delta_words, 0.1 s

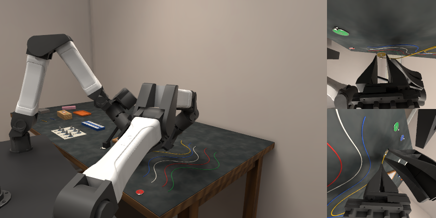R -50 345 799, -66 69 29, -69 -71 12, 0. L -85 350 783, 68 59 -45, 46 14 88, 24. Camera 394, 0 23 97, 100 -1 0

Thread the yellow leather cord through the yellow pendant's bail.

R right 0 L right 6 away 4 tipaway 0 close 2
